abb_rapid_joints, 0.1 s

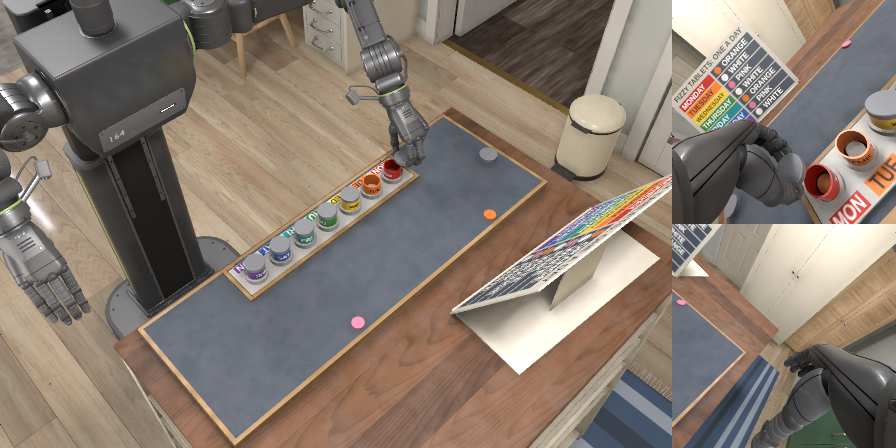R joints -7 120 25 114 102 -61 39, 472 -317 311, 0 0 -100, 100 0 0, 81, tips 13 -10 103, 18 89 104, 3 90 105, -11 90 102, -24 88 86. L joints 87 87 -93 116 69 -50 30, 480 377 93, 1 0 -100, -99 11 -1, 33, tips 13 -15 104, 20 -61 105, 5 -61 105, -8 -34 49, -18 -33 44. Torso joints 725. Camera 1142 -370 1106, -48 40 -78, 67 74 -3
T_ROB_R: MoveAbsJ [-7.4,120.0,25.4,114.2,101.6,-61.3,38.9], vmax, fine, tool0;
T_ROB_R: g_MoveTo 80.6;
T_ROB_R: Set_thumb [12.5,-10.4,103.3];
T_ROB_R: Set_index [17.7,89.0,104.3];
T_ROB_R: Set_middle [3.3,89.6,105.3];
T_ROB_R: Set_ring [-10.5,89.9,102.2];
T_ROB_R: Set_little [-23.7,87.8,85.8];
T_ROB_L: MoveAbsJ [86.8,87.0,-93.4,115.9,69.1,-50.3,29.7], vmax, fine, tool0;
T_ROB_L: g_MoveTo 33.0;
T_ROB_L: Set_thumb [13.0,-15.3,104.5];
T_ROB_L: Set_index [20.1,-60.6,105.4];
T_ROB_L: Set_middle [4.9,-61.2,105.2];
T_ROB_L: Set_ring [-8.1,-33.9,48.7];
T_ROB_L: Set_little [-17.9,-33.1,44.2];
Set_torso [725.0];

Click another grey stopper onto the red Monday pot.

T_ROB_R: MoveAbsJ [-7.5,120.0,25.4,114.2,101.6,-61.2,38.9], vmax, fine, tool0;
T_ROB_L: MoveAbsJ [85.3,88.5,-94.1,120.2,65.9,-49.7,33.6], vmax, fine, tool0;
T_ROB_L: g_MoveTo 18.3;
T_ROB_L: Set_thumb [14.1,-32.3,101.0];
T_ROB_L: Set_index [18.9,-52.4,103.8];
T_ROB_L: Set_middle [4.9,-53.1,103.0];
T_ROB_L: Set_ring [-8.2,-34.4,48.2];
T_ROB_L: Set_little [-17.7,-33.5,43.4];
